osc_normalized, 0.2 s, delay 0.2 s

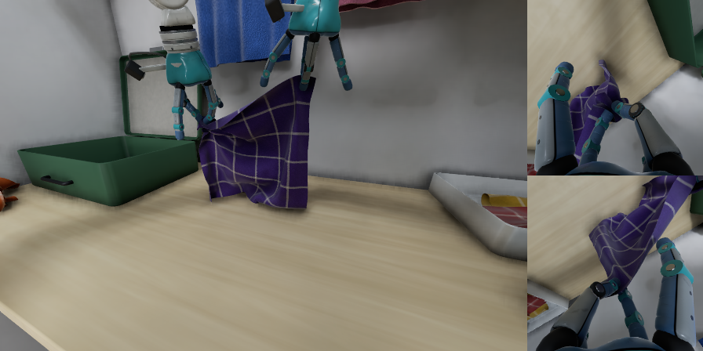R 569 -42 1078, 36 6 -93, 93 -2 36, 0, tips 0 1 123, 75 0 122, 0 7 127, -82 0 119. L 592 173 1012, 35 -3 -94, 25 96 6, 0, tips 0 3 122, 75 0 122, 0 -10 122, -83 0 119. Base. Head 4 20. Camera 170 7 1037, 94 7 -34, 7 -100 0

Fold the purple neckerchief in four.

[-0.094, -0.017, -0.092, -0.012, 0.044, 0.000, 0.99, 0.000, 0.000, 0.000, 0.000, 0.000, 0.000, 0.000, 0.000, 0.000, 0.000, 0.000, 0.000, -0.071, -0.016, -0.088, 0.010, 0.035, -0.013, 1.00, 0.000, 0.000, 0.000, 0.000, 0.000, 0.000, 0.000, 0.000, 0.000, 0.000, 0.000, 0.000, 0.000, 0.000, 0.000, 0.000, 0.000]
